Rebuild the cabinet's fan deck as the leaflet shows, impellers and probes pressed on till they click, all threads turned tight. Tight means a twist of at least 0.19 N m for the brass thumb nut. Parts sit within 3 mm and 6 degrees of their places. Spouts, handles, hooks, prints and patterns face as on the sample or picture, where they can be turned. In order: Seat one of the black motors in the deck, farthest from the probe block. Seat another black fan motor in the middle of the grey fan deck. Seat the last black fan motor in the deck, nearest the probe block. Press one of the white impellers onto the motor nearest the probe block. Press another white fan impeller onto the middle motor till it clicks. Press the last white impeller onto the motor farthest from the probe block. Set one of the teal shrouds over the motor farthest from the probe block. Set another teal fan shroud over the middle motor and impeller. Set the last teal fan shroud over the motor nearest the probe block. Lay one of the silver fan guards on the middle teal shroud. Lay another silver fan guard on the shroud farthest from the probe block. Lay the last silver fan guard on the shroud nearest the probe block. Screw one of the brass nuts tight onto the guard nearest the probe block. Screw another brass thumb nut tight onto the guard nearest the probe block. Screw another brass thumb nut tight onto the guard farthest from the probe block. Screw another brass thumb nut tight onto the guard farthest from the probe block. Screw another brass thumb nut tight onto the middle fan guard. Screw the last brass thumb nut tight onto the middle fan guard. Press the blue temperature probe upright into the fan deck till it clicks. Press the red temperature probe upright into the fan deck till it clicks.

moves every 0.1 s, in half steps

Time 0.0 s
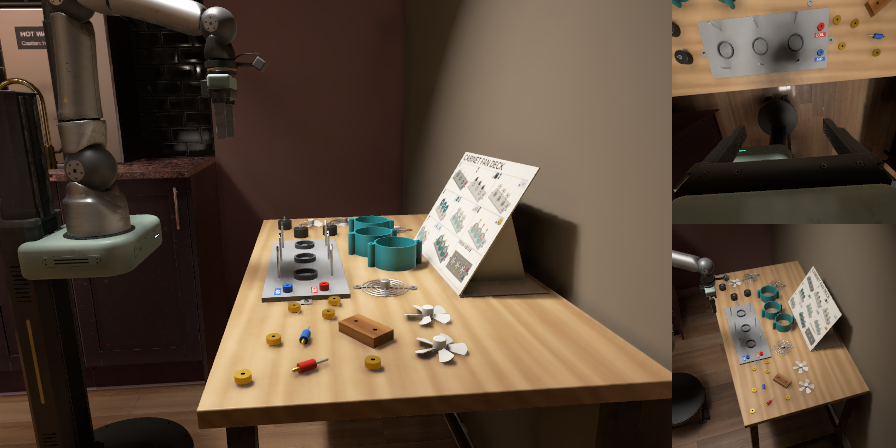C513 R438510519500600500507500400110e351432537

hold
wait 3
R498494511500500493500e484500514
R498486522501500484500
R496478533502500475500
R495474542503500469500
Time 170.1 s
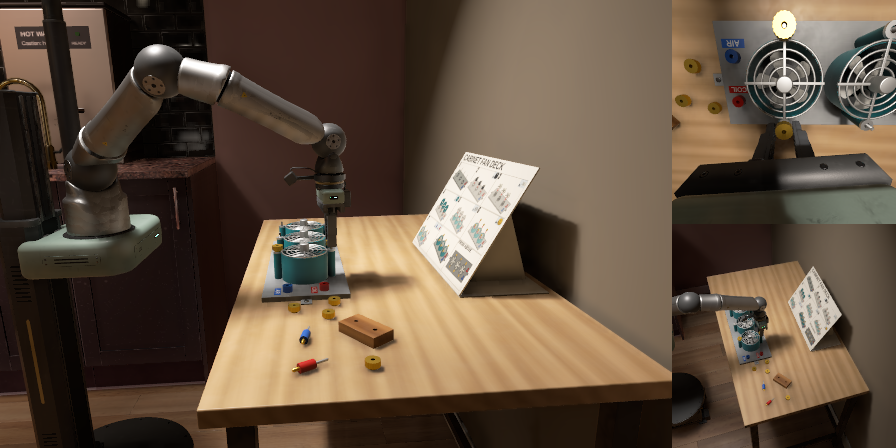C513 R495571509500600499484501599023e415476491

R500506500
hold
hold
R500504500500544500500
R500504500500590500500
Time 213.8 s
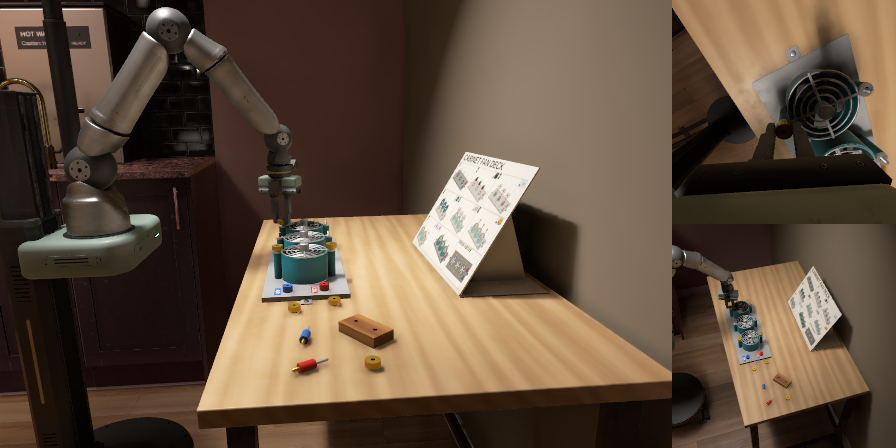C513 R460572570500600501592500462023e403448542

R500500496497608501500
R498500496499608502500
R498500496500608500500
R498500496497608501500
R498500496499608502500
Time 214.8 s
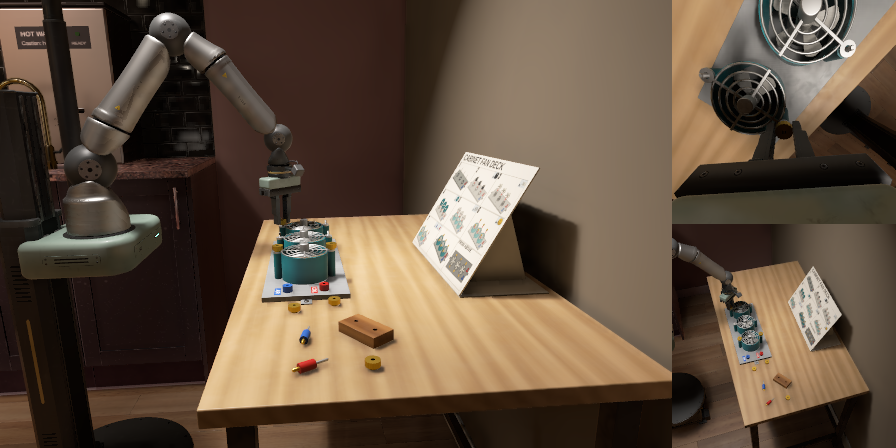C513 R460572570500600500423500437023e398448559

R498500499500608500500
R498500499500606500500
R498500499499606502500
R500500500499608502500
R500500500498608499500
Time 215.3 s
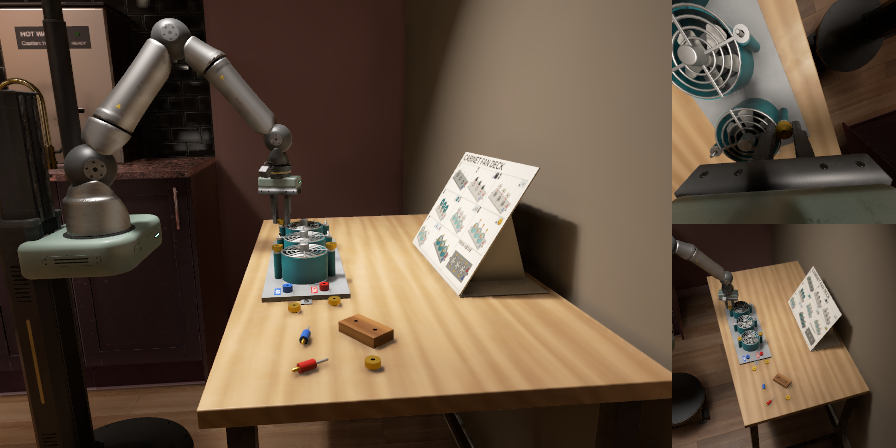C513 R460572570500600500406500533023e396450568

R500502500500608500500
R501502498500606500500
R501502498498606499500
R501502498498608499500
R501502498499600502510e488528561
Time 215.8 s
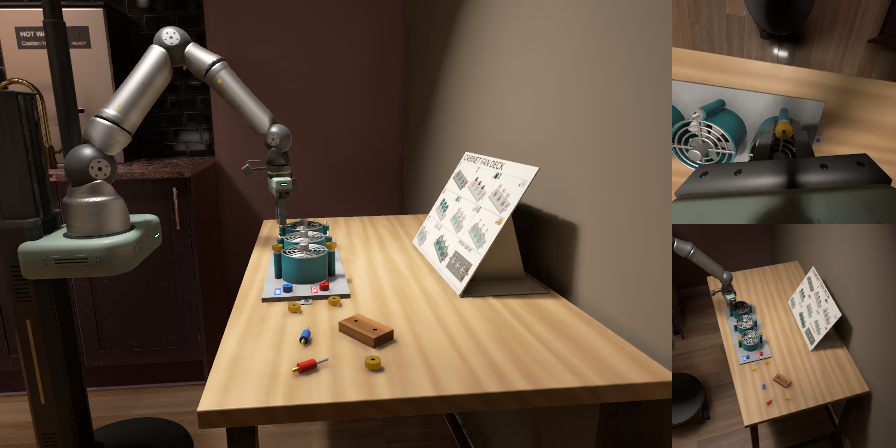C513 R460572570500600500480500598023e393453578

R501502498500562500500
R501502498498520499500e495512523
hold
R501500503500492500500
R500500500500454500500
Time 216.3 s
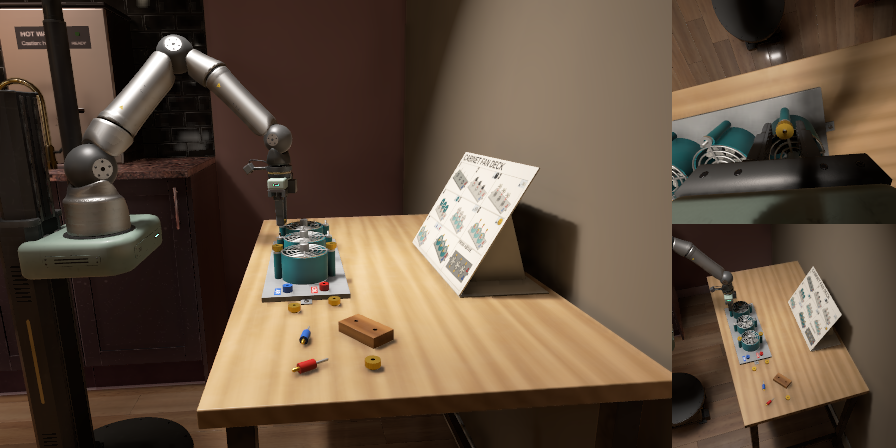C513 R460572570500600500506500600033e392456585

R500500500500412500500
R500500500500396500500
R500500500500394500500
R501500498500392500500
R500500500500392500500
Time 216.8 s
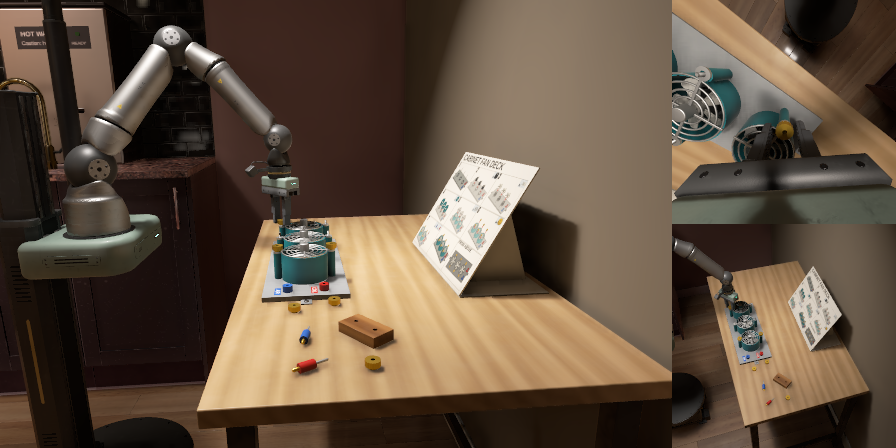C513 R460572570500600500423500564033e394452575

R500500500500392500500
R500498500501392503500
R500498500502394501500
R500500500500394500500
R500500500500392500500
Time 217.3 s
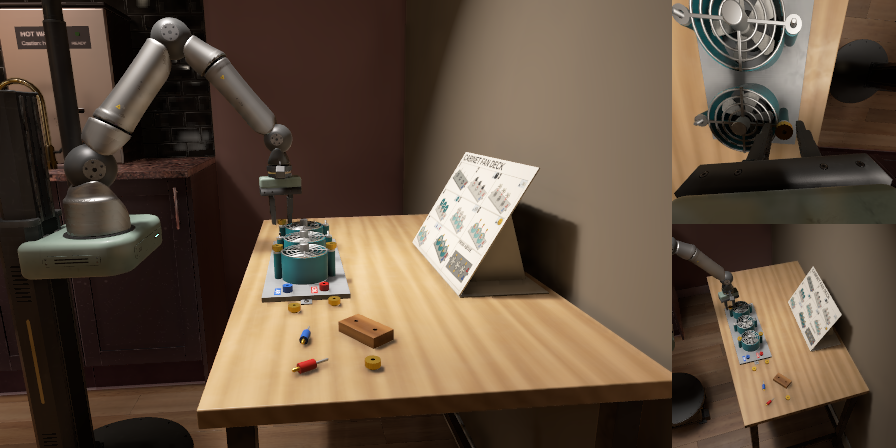C513 R460572570500600500406500466033e397449565

R500500500500392500500
R500500500500392500500
R500500500500394500500
R500500500502394501500
R500500500501392503500
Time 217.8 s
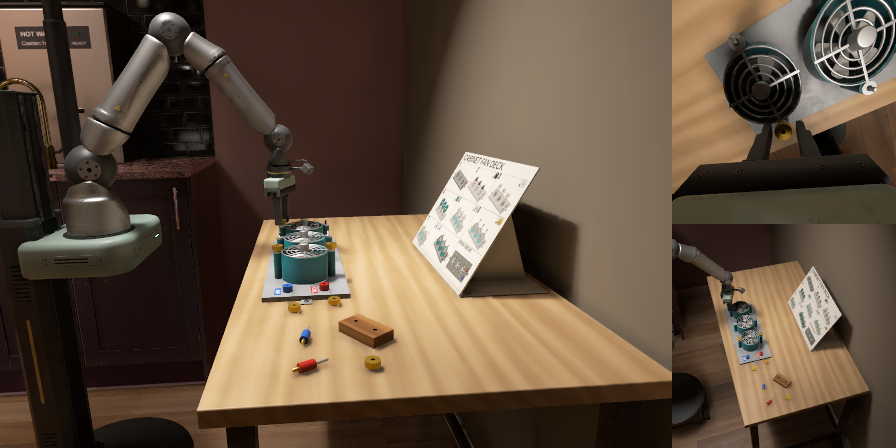C513 R460572570500600500480500402033e399448556

R500500500500392500500
R500502500500394500500
R500500500500394500500
R502500501500394500500
R500500500500392500500
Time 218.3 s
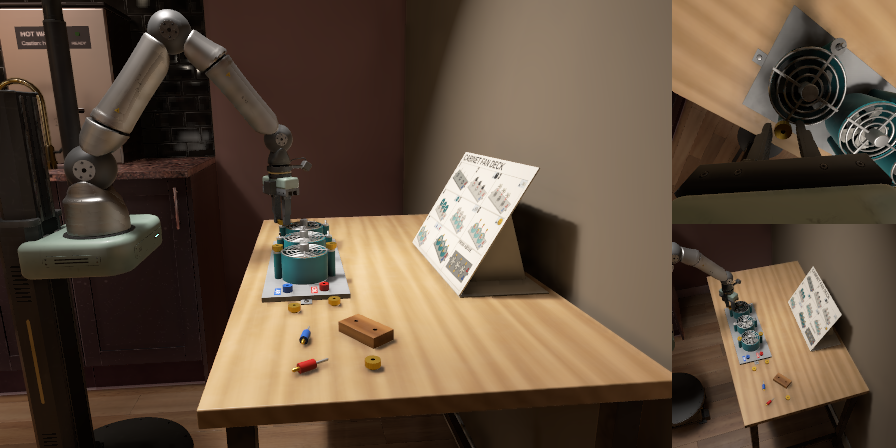C513 R461572570500600500574500432033e402448548

R500500500500392500500
R500500500500394500500
R500500500500394500500
R500500500500392500500
R500502500499392502500
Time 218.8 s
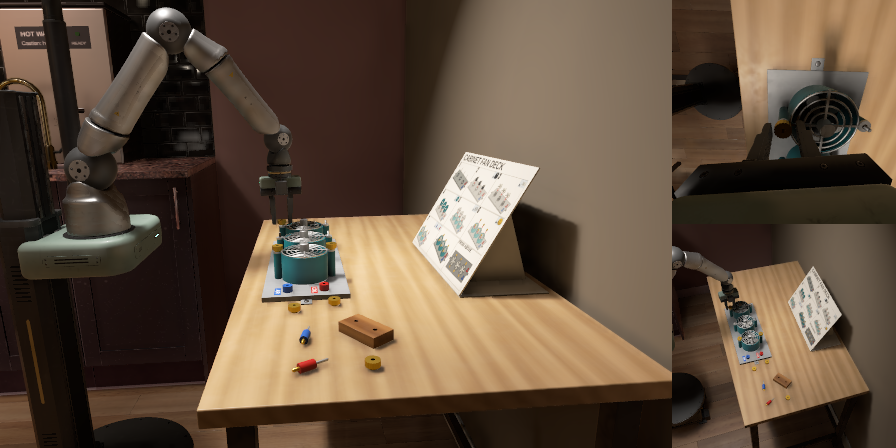C513 R461572570500600500596500529033e404449539

R500500500499392502500
R501500498502392501500
R501500498502394501500
R500500500500394500500
R499500502500392500500
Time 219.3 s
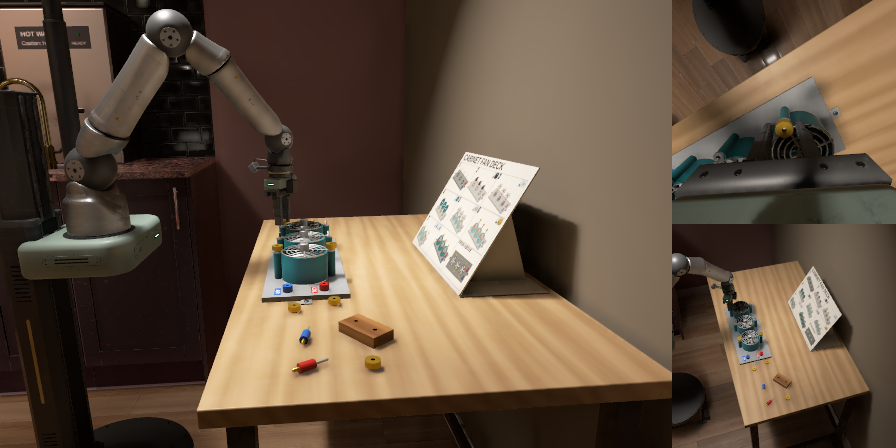C513 R461572570500600499525501597033e408452529

R500500500502394501500
R500500500502394501500
R500502500500400500500
R500502500500438500500
R500500500500480500500
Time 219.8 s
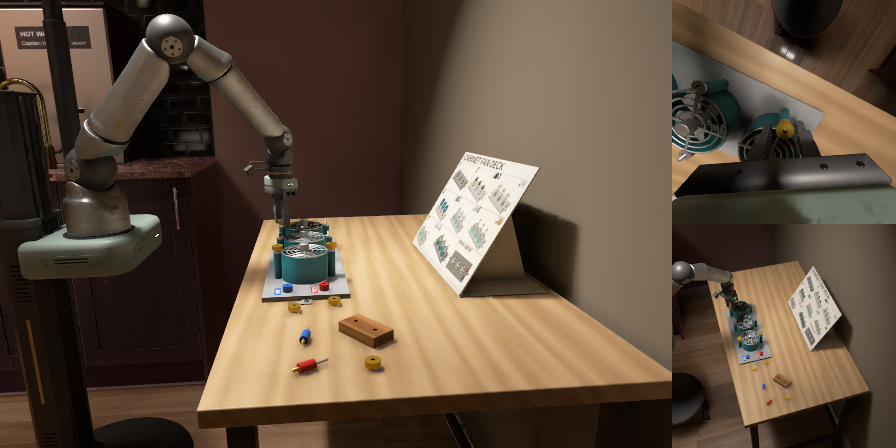C513 R461572570500600500441500581033e411457520

hold
R500500500500500500467
hold
hold
hold
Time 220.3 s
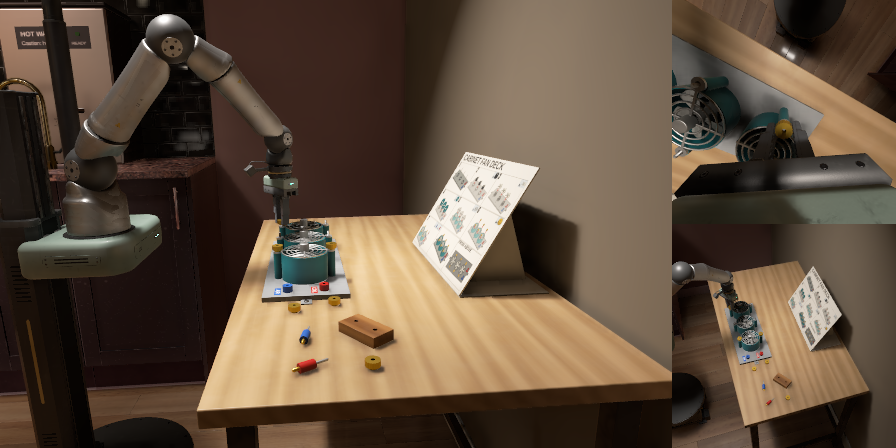C513 R460572570500600500440500580023e411457520

hold
hold
R502500497500546500500
R502500497500592500500
R502500497500610500500
R502500497498610499500
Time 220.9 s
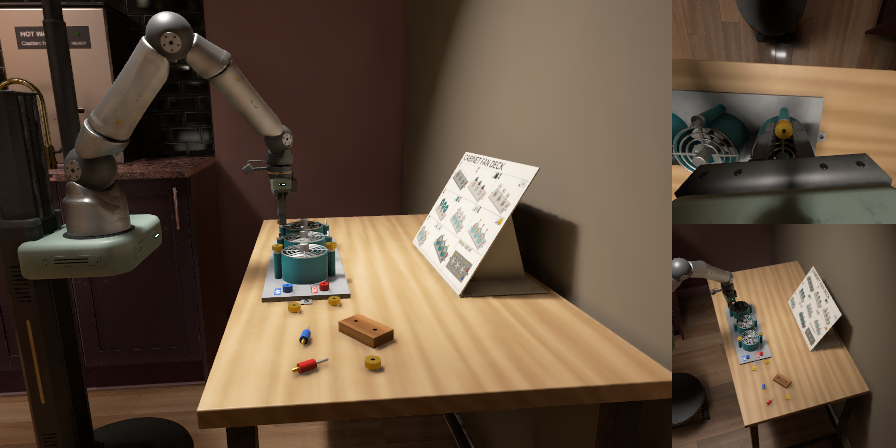C513 R460572570499600500490500599023e409454525

R501500498498610499500
R501500498498610499500
R501500498498610499500
R501500498498608499500
R503500499498608499500
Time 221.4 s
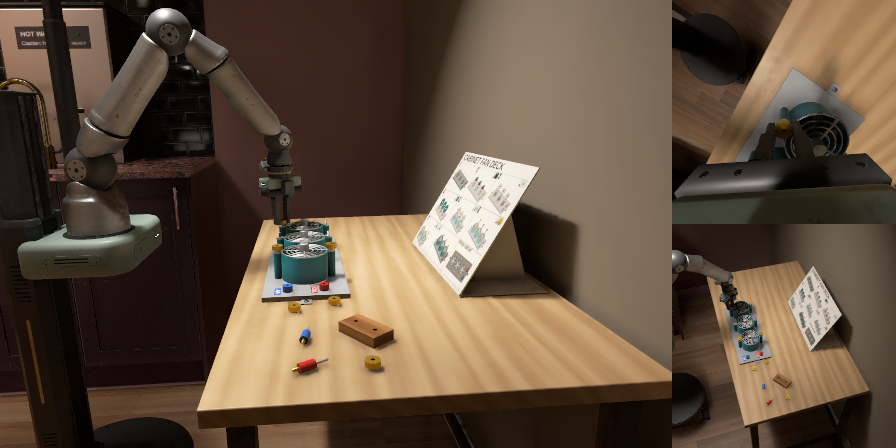C513 R460572570500600500581500559023e406450535

R503500499498608499500
R503500499500608500500
R503500499500606500500
R503500499498606499500
R503500499498608499500
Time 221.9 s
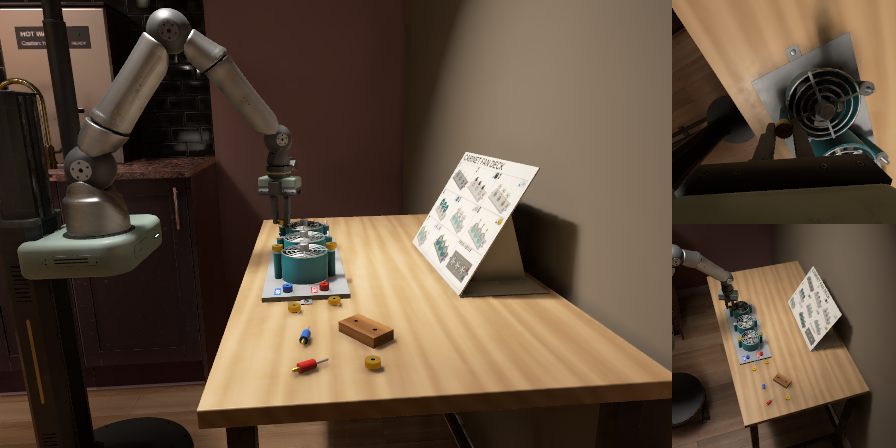C513 R460572570500600500596500472023e403448544

R503500499500608500500
R504500498500608500500
R506500499498608499500
R506500499498608499500
R506500499500608500500
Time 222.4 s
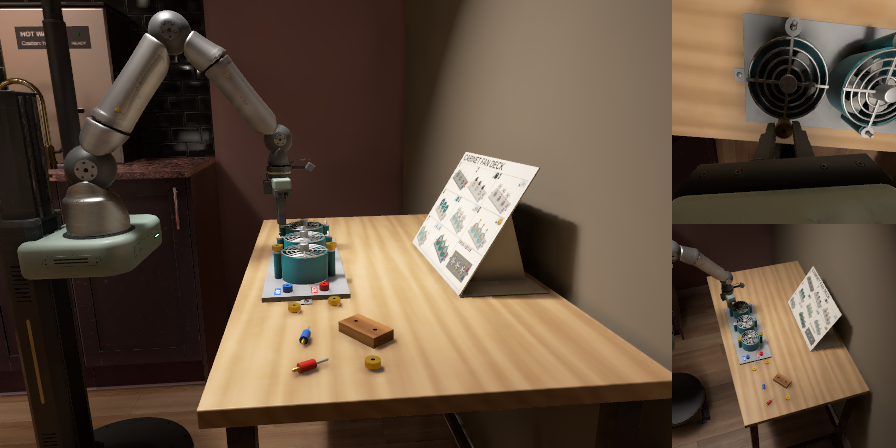C513 R460572570500600500515500401023e400448553

R504500498498608499500
R504500498498606499500
R504500498498608499500
R505500496498608499500
R505500496498608499500
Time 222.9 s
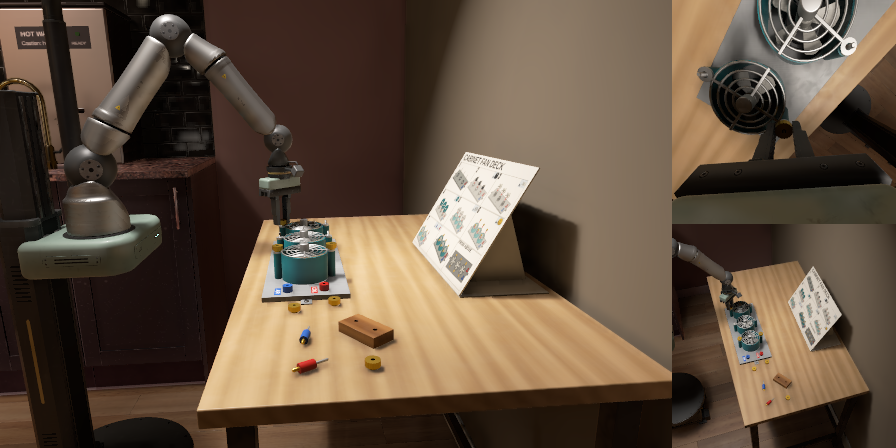C513 R460572570500600501423500437023e398449561

R505500496498606499500
R505500496497608501500
R503500495497608501500
R502500497498608499500
R502502497498608499500
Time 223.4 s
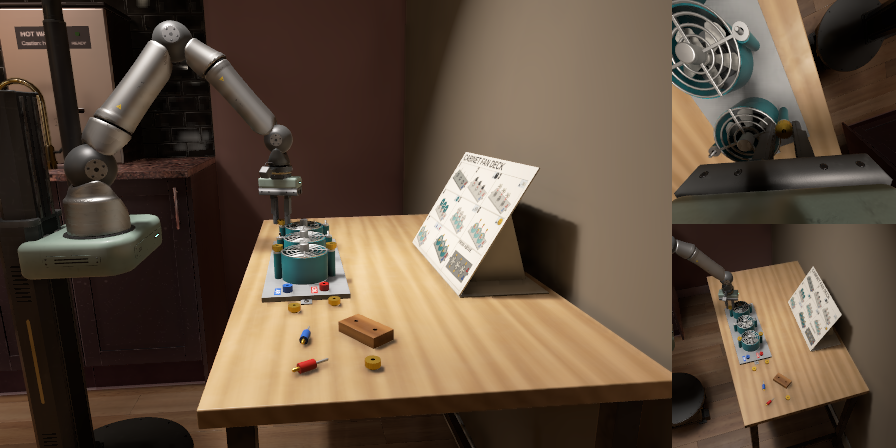C513 R460572570500600500406500533023e396450570

R502502497498608499500
R502502497498608499500
R502502497497608501500
R502502497497608501500
R502502497498600499510e489526555
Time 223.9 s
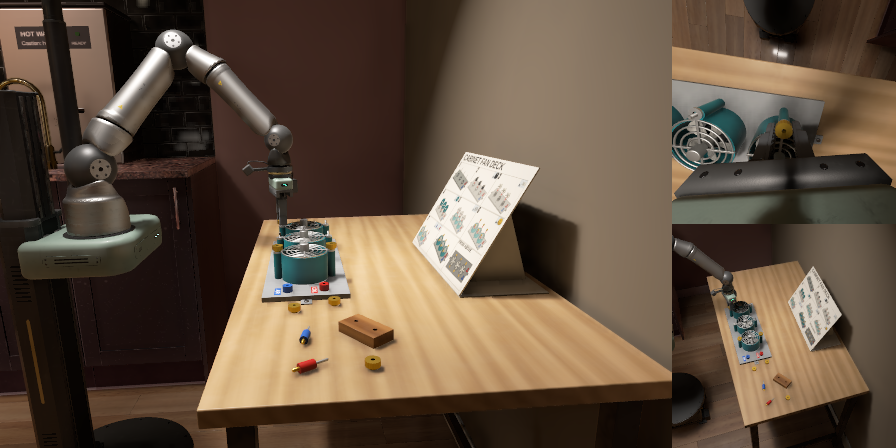C513 R460572570499600500480499598023e393454581

R502500497498562499500
R500502500
hold
R500500500500492500500
R500500500500454500500
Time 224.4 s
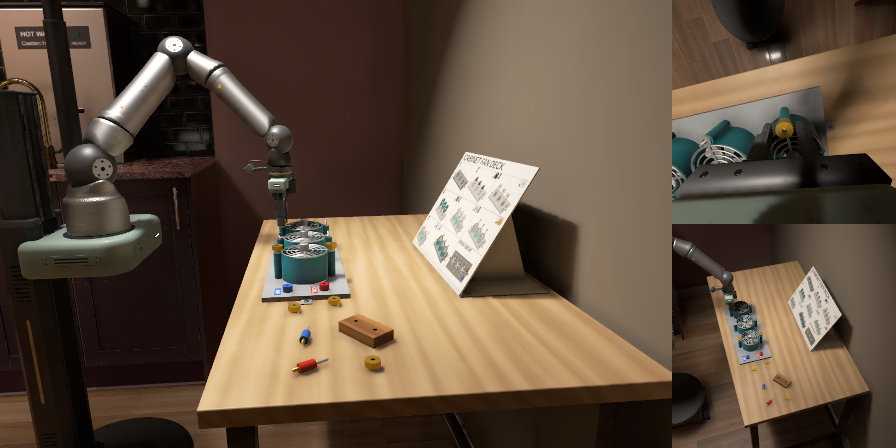C513 R461572570500600500505500600033e392457585

R498500499500414500500
R500500500500396500500
R500500500500392500500
R500500500500392500500
R500500500499394502500
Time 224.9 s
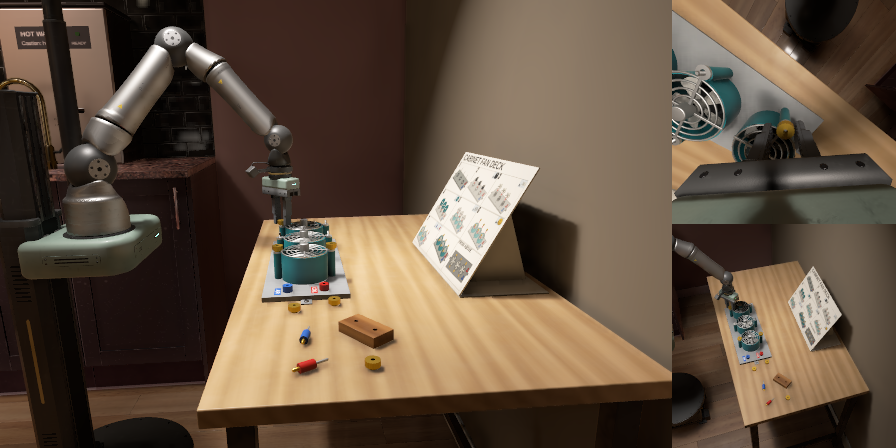C513 R461572570500600500423500563033e395452576

R500500500500394500500
R500500500502392501500
R500498500502392501500
R500500500500392500500
R500500500500394500500
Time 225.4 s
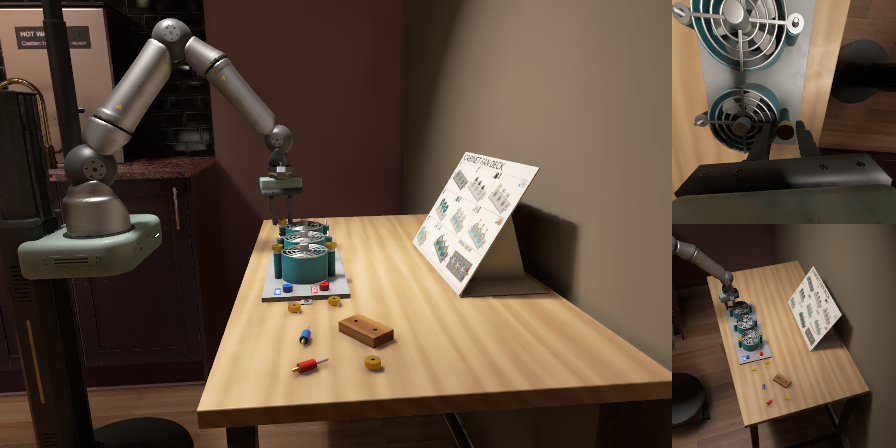C513 R461572570500600500406500466033e397449566

R500500500500394500500
R500500500500392500500
R500500500499392502500
R500500500499394502500
R500500500502394501500
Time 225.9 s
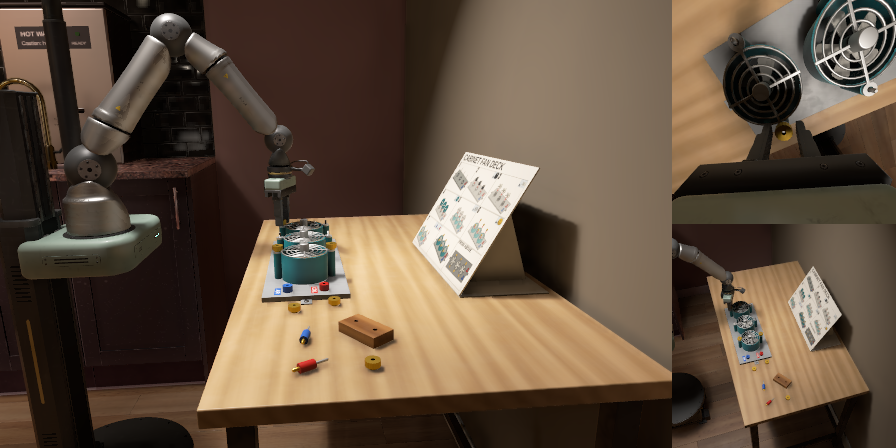C513 R461572570500600499480499402033e400448557

R500500500502394501500
R500500500500392500500
R500500500500392500500e507500478
R500500500500394500500
R500500500500392500500
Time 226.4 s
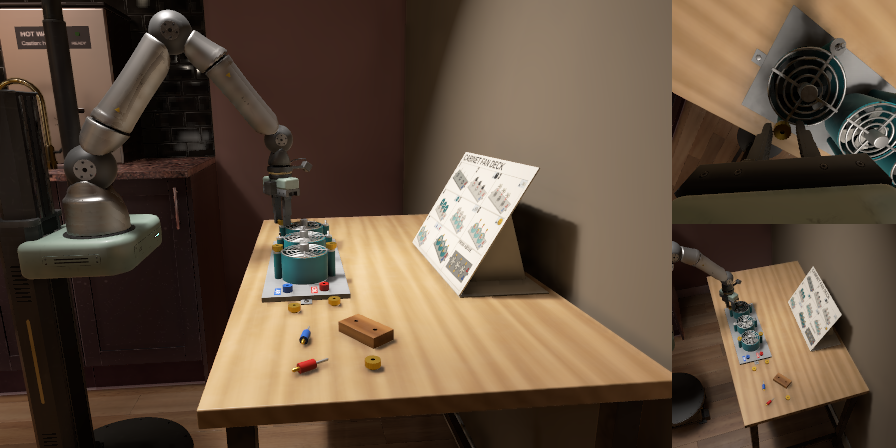C513 R461572570500600500574500432033e402448549

R498500499500392500500
R498500499500394500500
R500500500499394502500
R500502500499392502500
R500502500502392501500
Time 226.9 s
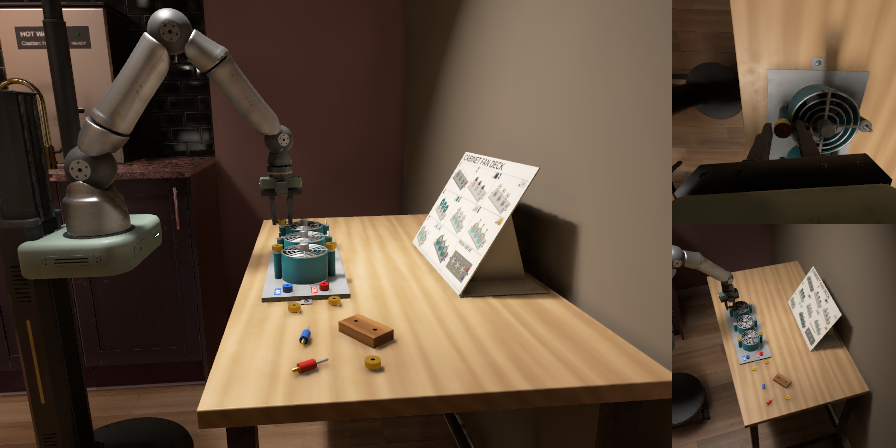C513 R461572570500600499596500528033e404449541

R500500500502392501500
R500500500500392500500
R502500501500394500500
R500500500502394501500
R500500500502392501500
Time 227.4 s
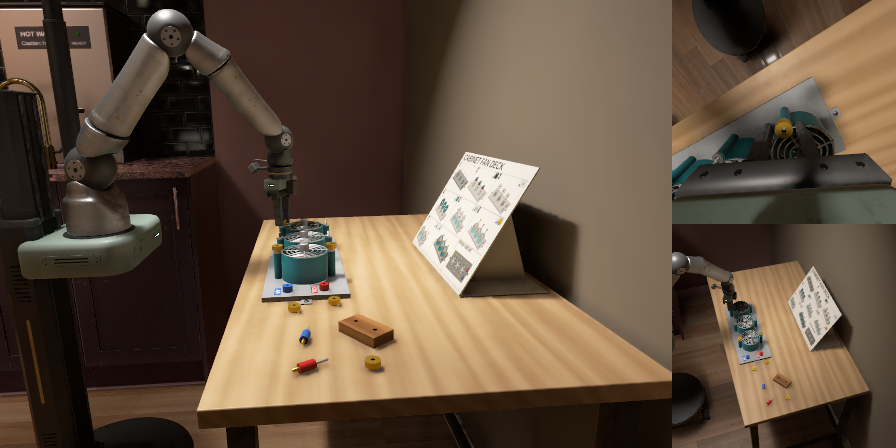C513 R461572570499600500525500597033e408452531

R500500500500392500500
R500500500500394500500
R500502500502402501500e516524451
R500500500500438500500e512520458
hold
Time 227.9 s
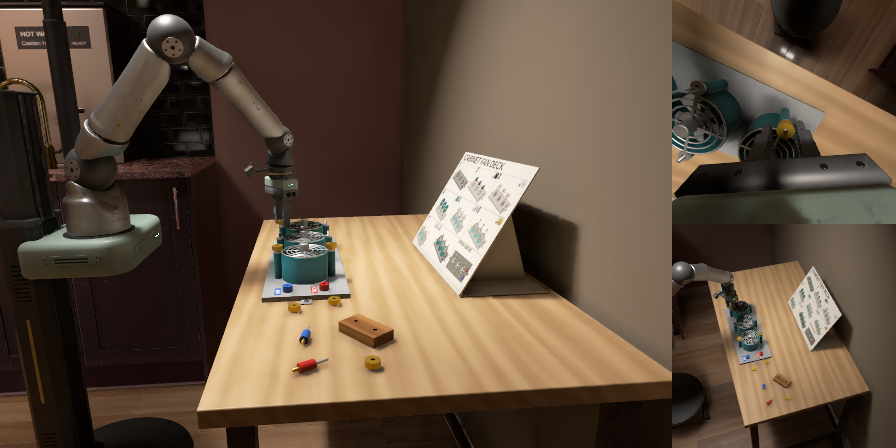C513 R461572569500600500441500581033e411457519

R499500502500498500500
R500500500502500501467
hold
R502500497
hold
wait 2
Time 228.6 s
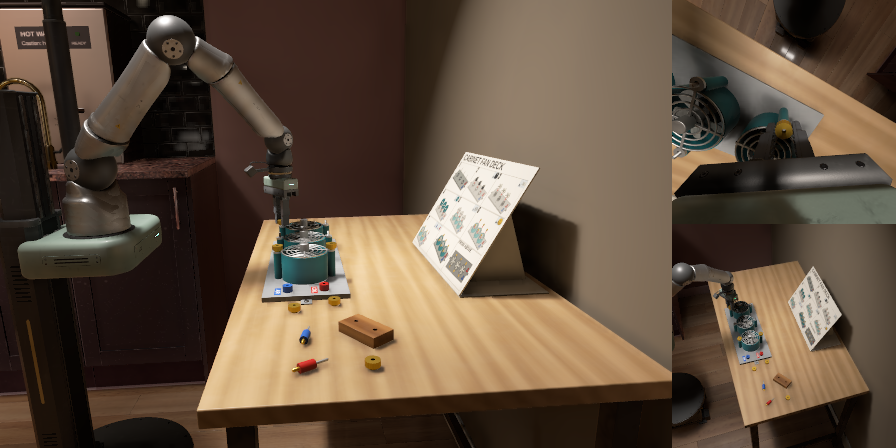C513 R460572570499600500440500580023e412457519

R502500497498548499500
R502500497498594499500
R502500497498608499500
R502500497498608499500
R501500498498608499500
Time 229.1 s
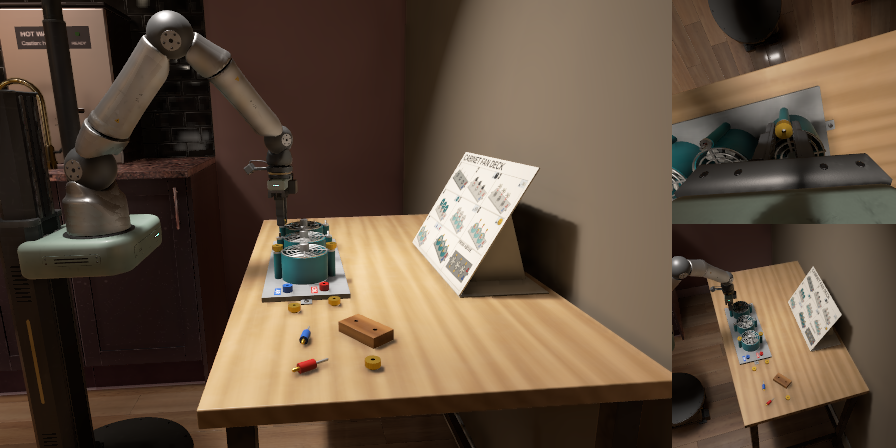C513 R461572570500600500520500598023e409453526

R501500498498610499500
R501500498498610499500
R501500498497608501500
R503500499497608501500
R503500499498608499500
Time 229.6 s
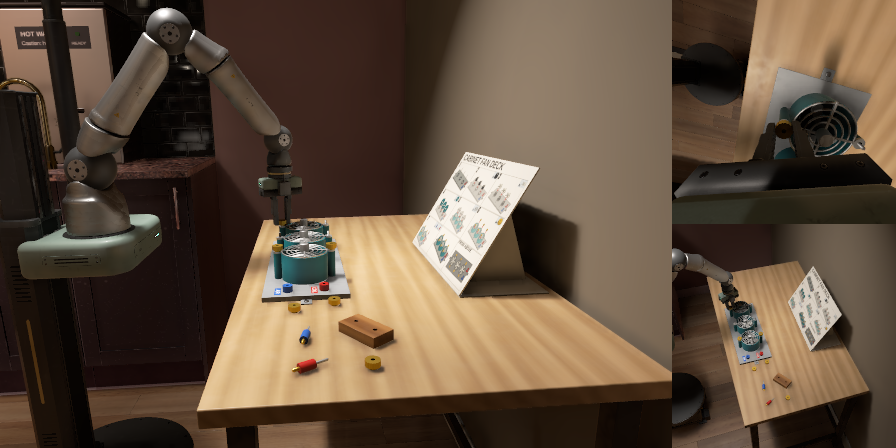C513 R460572570500600500595500532023e406450536

R503500499500606500500
R503500499500608500500
R503500499498608499500
R503500499499608502500
R503500499500608500500
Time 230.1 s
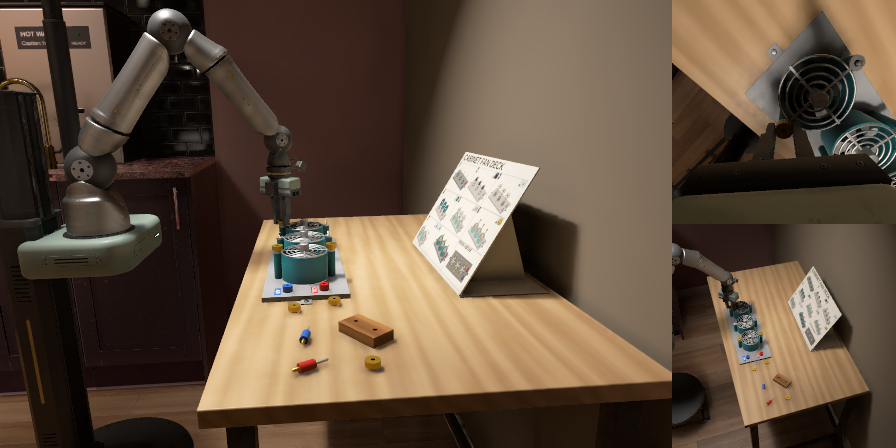C513 R460572570500600500576500435023e403448545

R504500500498608499500
R506502499498608499500
R506502499498606499500
R506502499498606499500
R506502499498608499500
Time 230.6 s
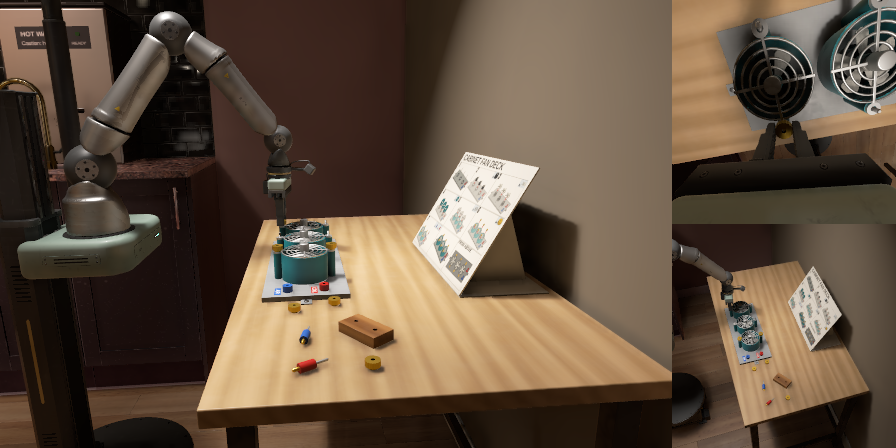C513 R460572570499600500484500401023e400448554

R504502498498608499500
R504502498498608499500
R505502496498608499500
R505502496498608499500
R505502496497608501500
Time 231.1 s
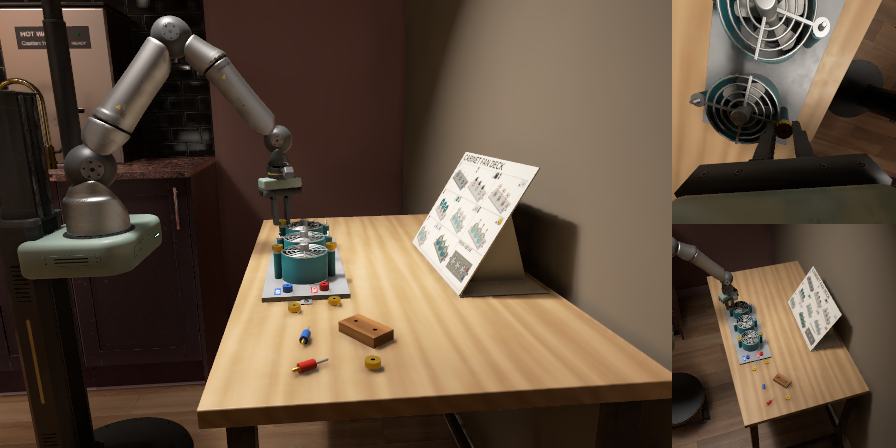C513 R460572570500600501407500463023e398449563

R505502496497608501500
R503502495498608499500
R503502495498608499500
R503502495497608501500
R502502497497608501500
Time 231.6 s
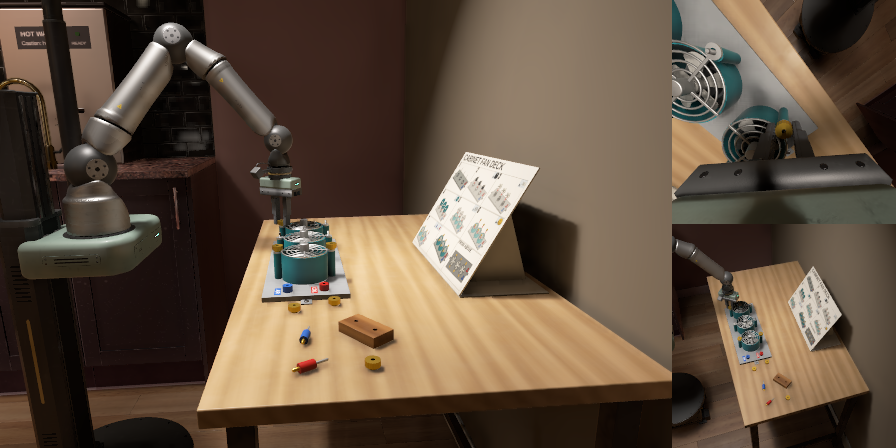C513 R460573570500600501420499561023e396451572

R502502497497608501500
R502502497498606499500
R502502497498606499500
R502502497497600501510e490524550
R502502497497562501500
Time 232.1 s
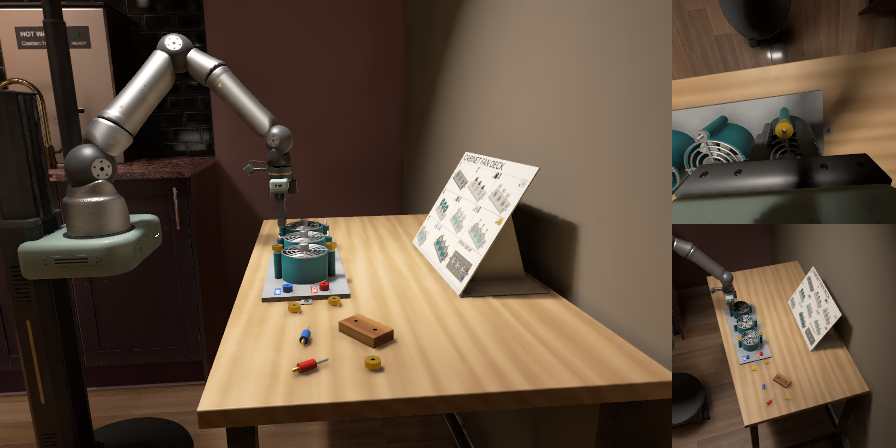C513 R461573570500600500503500600033e393456583

R501502498498522499500
hold
R499500502500492500500
R500500500500454500500
R498500499500414500500
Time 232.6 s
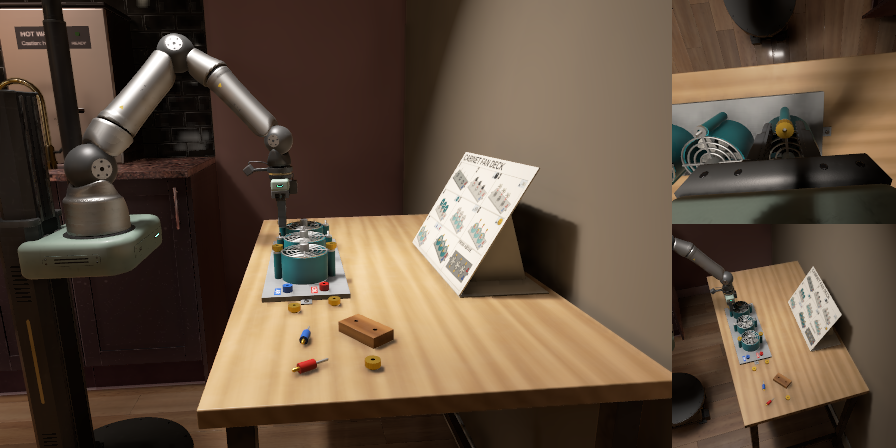C513 R461573570500600500484500599033e393456583

R498500499499394502500
R500500500500392500500
R502500501502392501500
R500500500502392501500
R500500500500392500500
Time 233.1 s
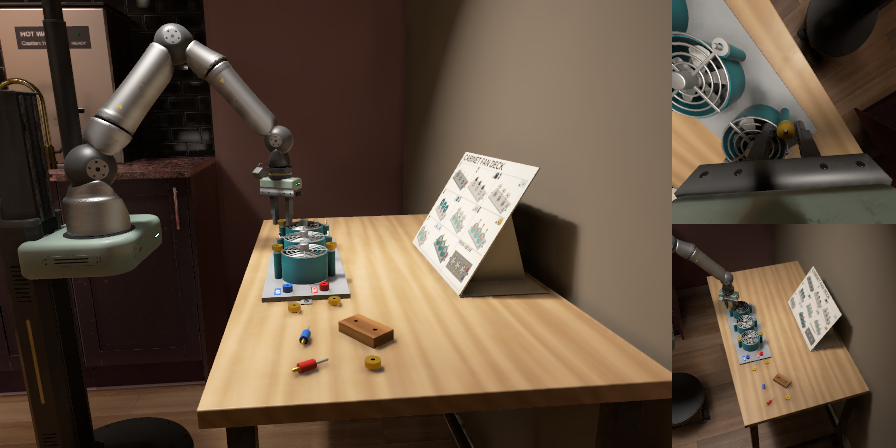C513 R461573570500600500407500537033e396451572

R498500499500394500500
R500498500500394500500
R500500500500392500500
R500500500500392500500
R500500500501394503500
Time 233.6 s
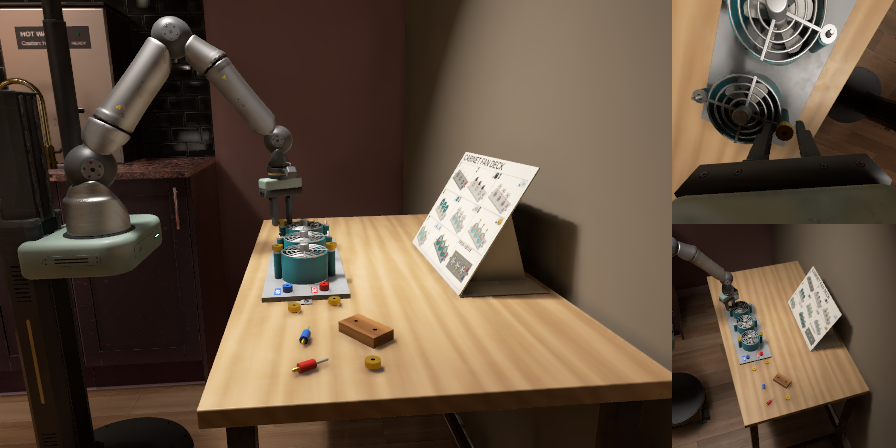C513 R461573570500600500421500439033e398449563

R500500500499394502500
R500500500500394500500
R500500500502394501500
R500500500502392501500
R500500500500392500500
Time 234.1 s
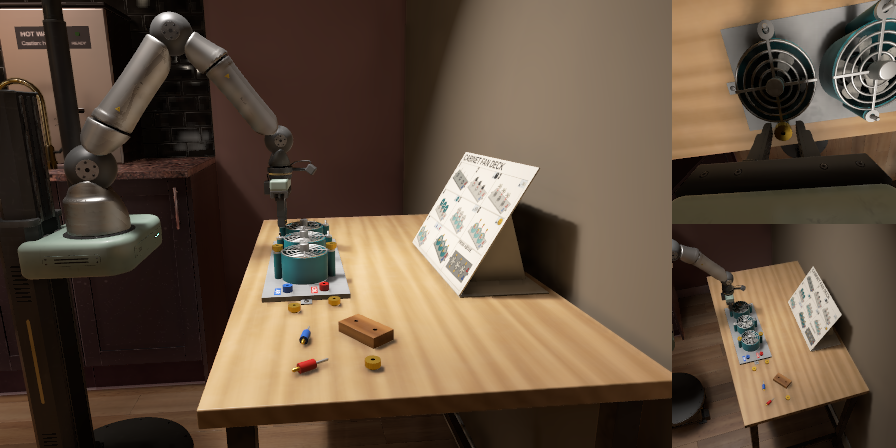C513 R461573570500600500511500401033e401448554

R500498500500394500500
R500500500500394500500
R500500500500392500500
R500500500500392500500
R500500500500394500500
